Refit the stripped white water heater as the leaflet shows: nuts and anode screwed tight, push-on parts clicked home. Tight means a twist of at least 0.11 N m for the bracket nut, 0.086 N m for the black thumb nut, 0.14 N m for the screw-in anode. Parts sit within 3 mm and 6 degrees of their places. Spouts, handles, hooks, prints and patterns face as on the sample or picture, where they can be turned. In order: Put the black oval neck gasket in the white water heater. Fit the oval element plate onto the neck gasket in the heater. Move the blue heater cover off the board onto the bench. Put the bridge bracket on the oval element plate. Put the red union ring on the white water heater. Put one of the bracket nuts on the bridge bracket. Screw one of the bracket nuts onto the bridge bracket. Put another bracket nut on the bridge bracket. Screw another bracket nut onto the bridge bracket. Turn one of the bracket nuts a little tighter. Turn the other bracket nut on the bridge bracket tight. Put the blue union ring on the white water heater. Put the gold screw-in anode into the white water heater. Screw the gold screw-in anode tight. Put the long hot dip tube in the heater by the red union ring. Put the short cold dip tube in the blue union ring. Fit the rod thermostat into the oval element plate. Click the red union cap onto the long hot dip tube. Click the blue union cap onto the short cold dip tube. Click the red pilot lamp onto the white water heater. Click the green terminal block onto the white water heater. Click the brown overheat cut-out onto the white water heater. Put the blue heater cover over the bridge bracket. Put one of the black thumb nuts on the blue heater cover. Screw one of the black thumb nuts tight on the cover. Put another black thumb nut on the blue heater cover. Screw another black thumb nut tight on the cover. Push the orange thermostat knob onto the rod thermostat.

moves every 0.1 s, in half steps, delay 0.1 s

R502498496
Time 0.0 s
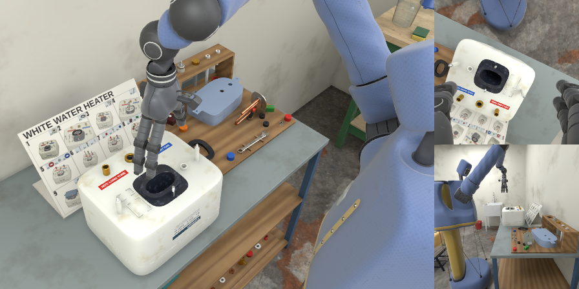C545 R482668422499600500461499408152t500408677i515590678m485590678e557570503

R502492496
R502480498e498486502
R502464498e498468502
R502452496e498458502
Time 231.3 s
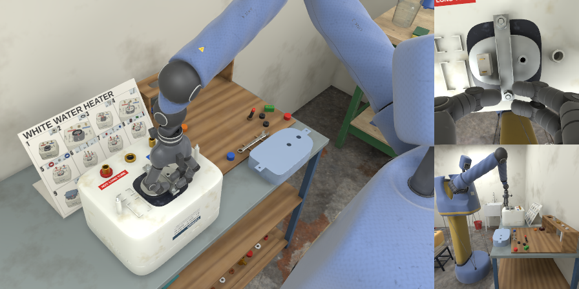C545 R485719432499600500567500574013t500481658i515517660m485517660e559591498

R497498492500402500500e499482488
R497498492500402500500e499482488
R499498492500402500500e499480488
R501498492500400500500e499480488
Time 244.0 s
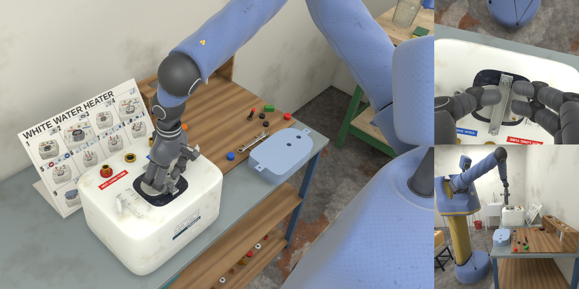C545 R484714432499600499447499415013t500481659i515517660m485517660e561592500

R490490507500438500500e504486494
R488490507500440500500t500500499e504486494
R488490507500440500500e504486494
R490490505500440500500e504486494
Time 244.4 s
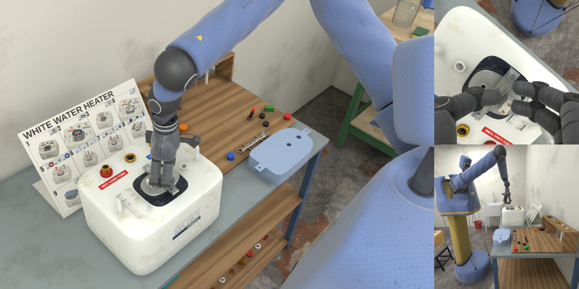C545 R482712434500600499490499400013t500481659i515517660m485517660e561588498

R492492505500440500500e501486492
R490492507500440500500e501484492
R489490509500438500500e501484492
R487490509500438500500e499486492
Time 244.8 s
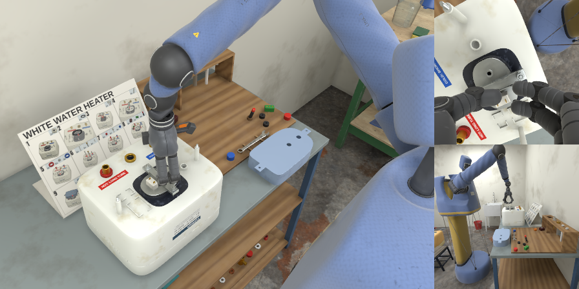C545 R479710436500600499535499406013t500481658i515517660m485517660e562584495

R485494511500440500500e497488490
R485496511500440500500e497488490
R487498509500440500500e497488490
R488498507500440500500e495486488
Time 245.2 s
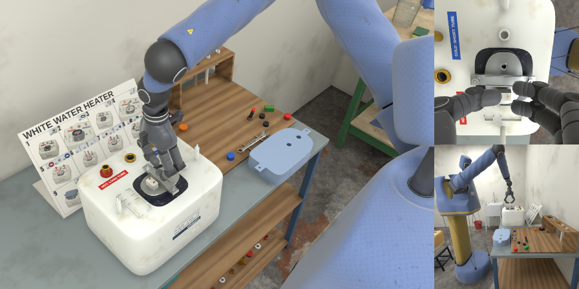C545 R476710439501600499573499432013t500481658i515517660m485517660e561581493

R486498507500440500500e495488488
R487498511500438500500e495488488
R487500511500438502500e495488488
R487502511500440502500e493490488
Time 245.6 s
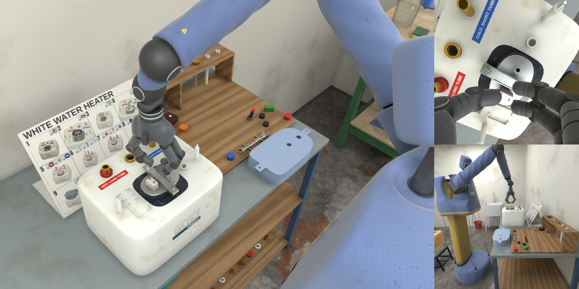C545 R474710442501600499596498472013t500481658i515517660m485517660e560577490

R487506509500440500500e491492487
R488506507500440500500e491492485
R490504505500440500500e493490486
R492502505500438500500e493488486
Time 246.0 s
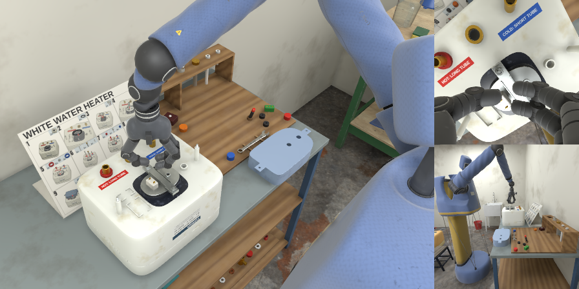C545 R471711444501600500599499517013t500481658i515517660m485517660e558574486

R492504505500438500500e491490487
R490506505498440500500e489492485
R488506507500440500500
R489504509500440502500
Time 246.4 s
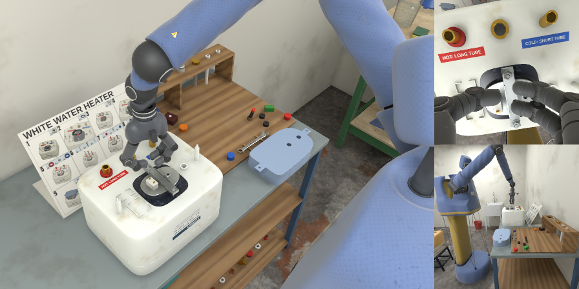C545 R469713446502600500581499559013t500481658i515517660m485517660e557571482

R488506507500440502500
R490506507500440500500
R490508507500440500500e487490479
R490506507500444500500
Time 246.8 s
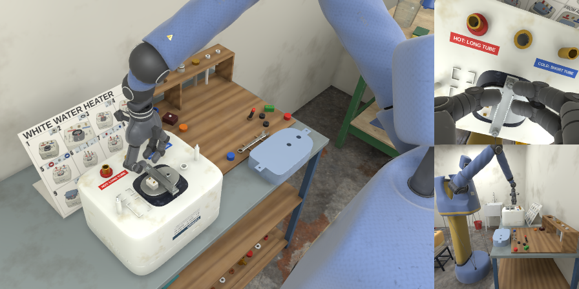C545 R467714448501600500547499588013t500481658i515517660m485517660e555569478

R490506505500450500500
R494506502500464500500
R496506502500480500500
R498502500500492500500
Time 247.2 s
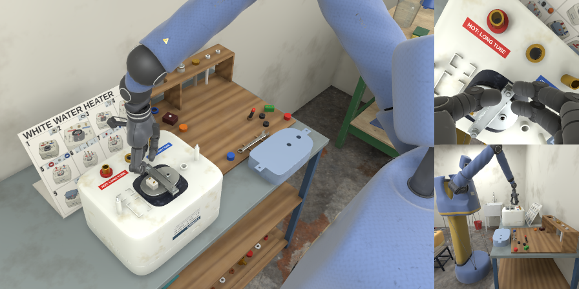C545 R465717450501600501515499599013t500481658i515517660m485517660e552567474

R500500496
hold
hold
hold
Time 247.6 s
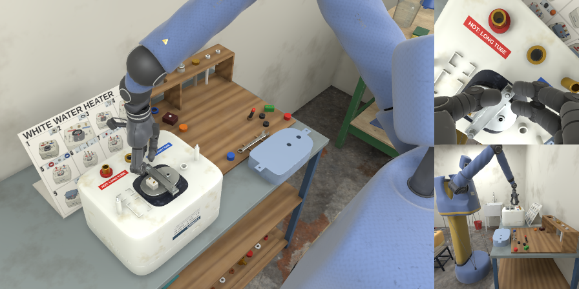C545 R465717450501600501514499599013t500481658i515517660m485517660e552567474

R500508498
R500516498
R500514498
R500506498
hold
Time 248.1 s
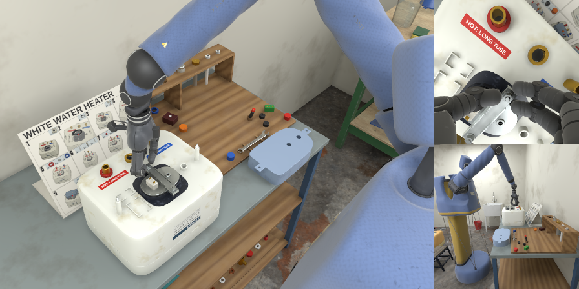C545 R465720450501600501514499599013t500481658i515517660m485517660e551569475

hold
Rt500504500i500496500m500496500
Rt500505500
Ri500495500m500495500
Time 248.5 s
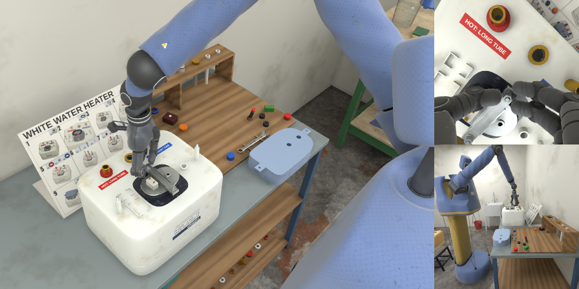C545 R465720450501600501514499599012t500482658i515517660m485517660e551569475

Rt500504500i500495500m500501500
Rt500499500i500495500
Rt500498500i500495500
Rt500502498i500499499m500497498
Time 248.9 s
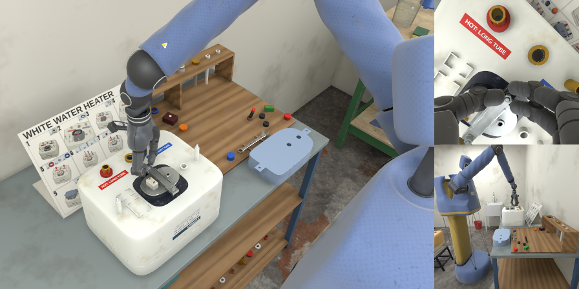C545 R465720450501600501514499599005t500486659i515511660m485516660e551569475

Rt500510495i500494496m500491496
Rt500503500i500498500m500500501
Rt500503499i500498500m500497499
Rt500509494i500495498m500490495
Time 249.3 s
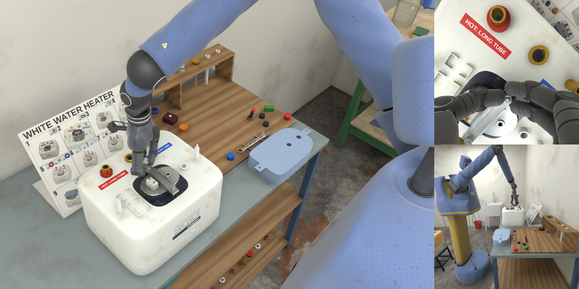C545 R465720450501600501514499599002t500487658i515506658m485516660e551569475

Rt500515489i500490493m500485491
Rt500516488i500490493m500484490
Rt500518488i500492495m500482490
Ri500493497
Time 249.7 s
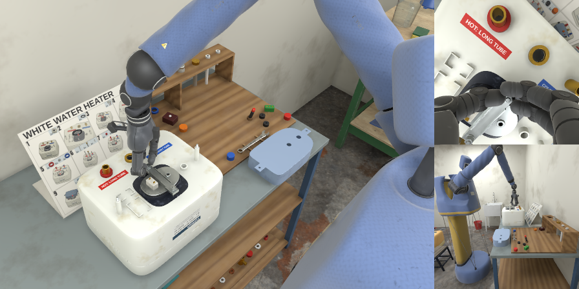C545 R465720450501600501514499599000t500487658i515500655m485517660e551569475

hold
Rt500518488m500481490
R500500498500502500500i500493496m500480490
R500500500500516502500
R500500502500530502500
R500500502500538500500
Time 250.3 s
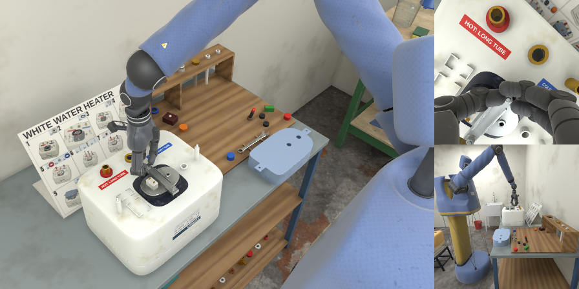C545 R465720450501600501519499598000t500488658i515499656m485517661e551569476

R500500502500540500500
R502500500500540500500e501514514
R502500500502540500500
R502500500502540500500
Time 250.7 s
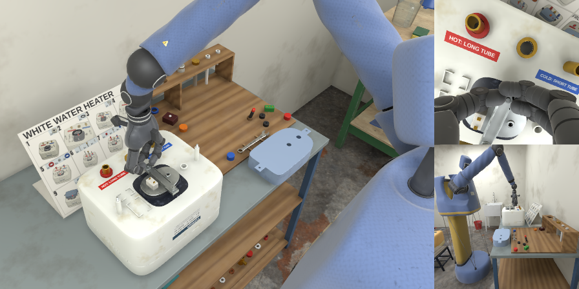C545 R465720451501600500546499589000t500488659i515499656m485517661e552572479

R502500500500540500500
R504500500500540500500
R504500500502540500500
R504500500502540500500
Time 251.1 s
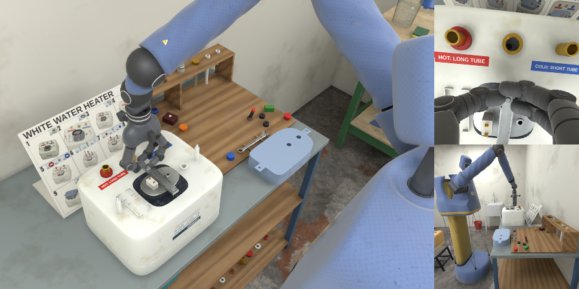C545 R465720451501600500570499572000t500488659i515499656m485517661e553575482

R504500498500540502500
R504500498500538502500
R504500498500536500500e501512510
R504500496502524500500
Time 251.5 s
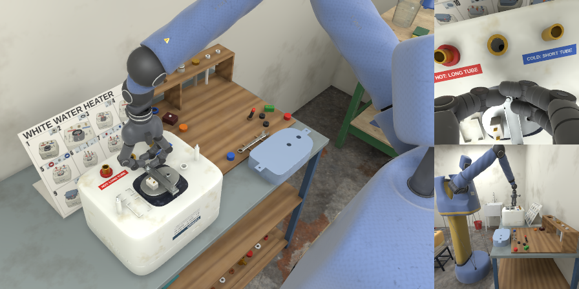C545 R465720452501600500588499548000t500488659i515499656m485517661e554578486

Rt500519487i500493495m500479488
R502500496500500500500
hold
hold
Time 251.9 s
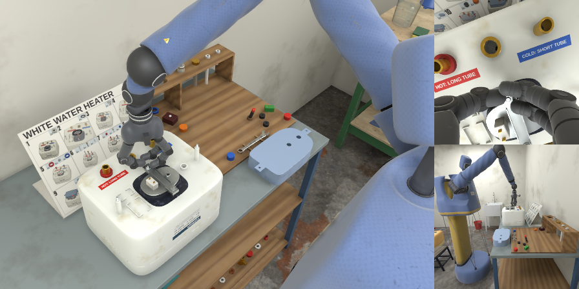C545 R465720452501600501592499539000t500488659i515499656m485517661e554578486

R500498498
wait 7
Rt500518488
Rt500508495i500497498m500490495
Rt500499500i500501500m500499500
Rt500497500i500503500m500502500
Rt500496500i500504500m500503500
Rt500494500i500509501m500506500
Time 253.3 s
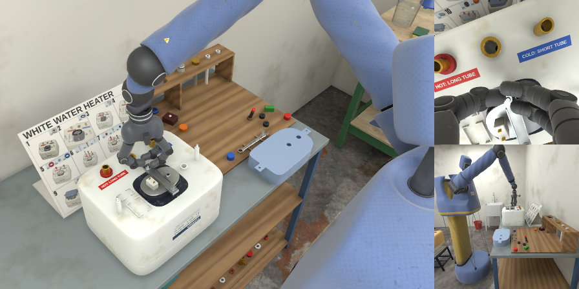C545 R466720452501600501592499539000t500487659i515500657m485517661e554578486

Ri500514502m500504499
Ri500513503m500502499
Rm500500499
Rm500497500
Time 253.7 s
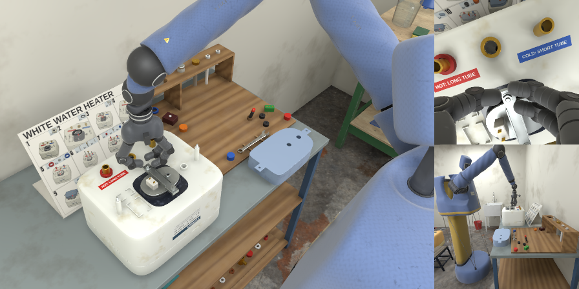C545 R465720452501600500592499539013t500481659i515513658m485521661e554578486

Ri500502501m500496500
Rt500501500
hold
hold
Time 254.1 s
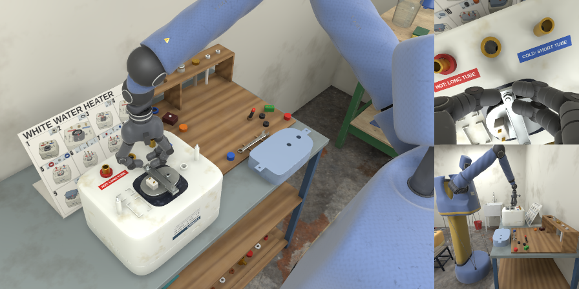C545 R465720452501600500592499539013t500481659i515517660m485518660e554578486

R499494492500456500500
R501492488500414498500
R501492486498398498500e490466463
R499496488498398500500e490468463
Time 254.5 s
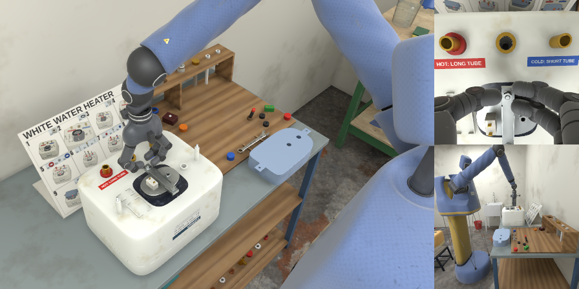C545 R466719451501600501569499573013t500482659i515517660m485517660e553575483

R497496492498398500500e492470464
R499498492498396500500e490474465
R499498492498396500500e490474463
R501498492498394500500e489472461
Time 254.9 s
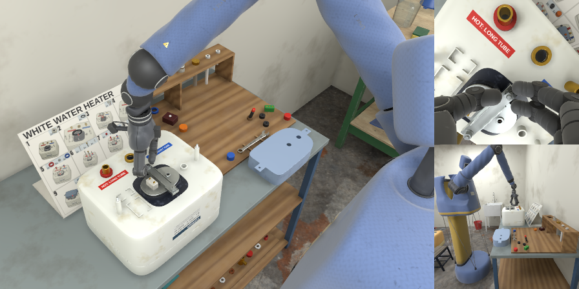C545 R465719449501600501498500600013t500482659i515517660m485517660e551567474

R503498492498394498500
R504498494498400500500t500503500i500497500m500496500
R504500494500426500500t500505500i500495500m500495500
R502502496500456500500i500495500m500495500e485478455
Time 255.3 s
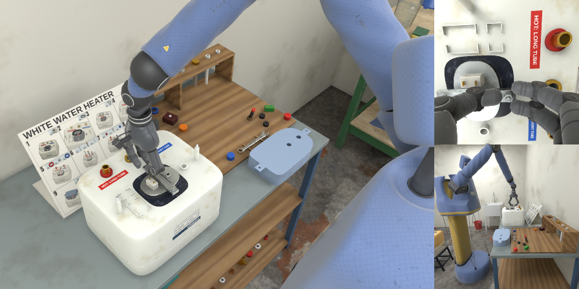C545 R466719448501600500430500572010t500483659i515515660m485516660e550561465

R502502498500480500500t500504500i500495500m500495500e485482459
Rt500504500i500495500m500500501
Rt500499500i500495500m500501500
Rt500501498i500500499m500498499
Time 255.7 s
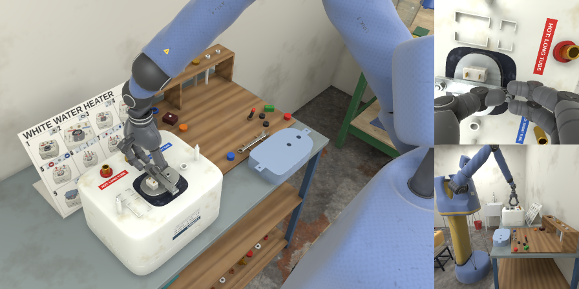C545 R466719448501600501421500561001t500487659i515509660m485513660e548556458

R500502496500506500500t500503497i500499498m500496498
R498500498500540500500t500505497i500499498m500494498
R496500498500582500500t500505497
R496500500502604500500t500504498i500498499m500494498e505534548
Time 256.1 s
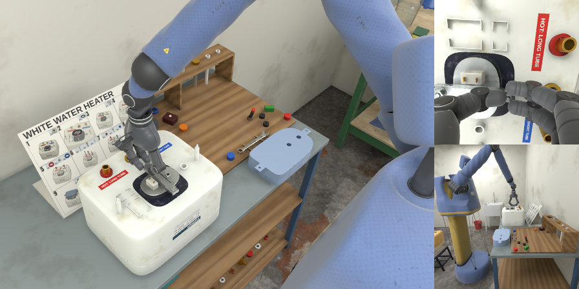C545 R466719448501600501435500576000t500490657i515508658m485513660e549557459

R498500502502608500500t500502499i500498499m500493498
R500498500502608502500
R502498500502606502500t500501500i500498500e505536548
R502500498502604500500t500502500
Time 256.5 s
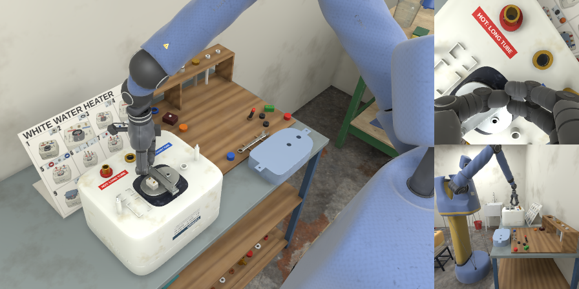C545 R465719450501600500507500600000t500492656i515507658m485510659e551564470

R500498500502604500500i500498500m500497499
R500500502502604500500e507538542
R502498504502602500500t500498502i500500501m500501501
R506498502502602500500m500501501
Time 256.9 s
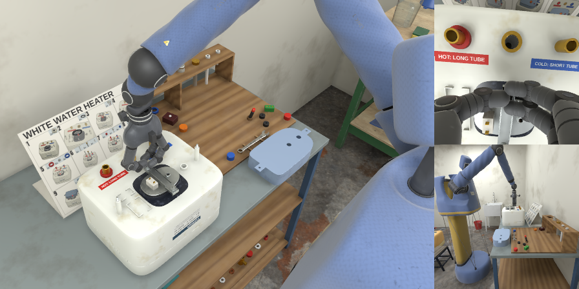C545 R466719451501600500575499566000t500493656i515506659m485507658e552571479

R506498500502602502500e508536536
R506500500502602500500t500500501i500499500m500499500
R506500498502600500500t500503499i500497499m500497499
R506500496502598500500t500504498i500496498m500496498e502536528
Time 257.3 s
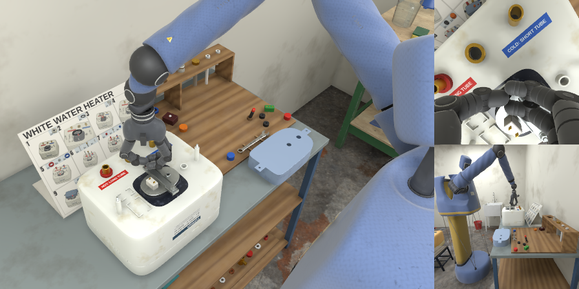C545 R467719451501600500599499486000t500492657i515506659m485507659e555580488

R506500494502598500500
R506498494502598500500t500500501i500499500m500499500
R506498494502596500500t500499501i500500501m500501501e501532520
R504498494502596500500
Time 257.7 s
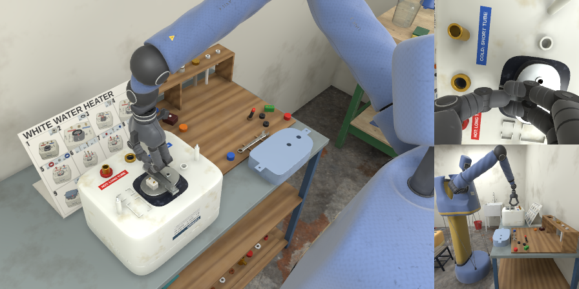C545 R468719451501600500565500424000t500493657i515506660m485506659e557586494

R503500492502598500500t500502500i500498499m500499500
R501500492502598500500t500504498i500496497m500497498e497532518
R501500492502598500500m500496498e495528514
R501500492502596500500i500497498m500497499e495532514
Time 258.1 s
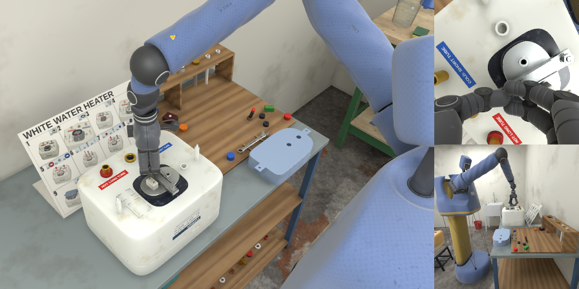C545 R469719450501600501506501400000t500493657i515505659m485506659e557591497

R499498490502596500500m500497499e495534514
R497500490502598500500e493534512
R495500490502598500500e495532512
R495498492502596500500e495532512
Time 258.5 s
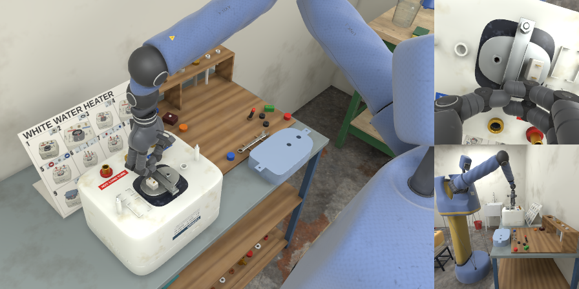C545 R469719449501600501438501421000t500493657i515505659m485505658e556597499

R496498494500596500500e495534512
R496498494502598500500
R496500494502598500500m500498499e495530508
R494500494502598502500
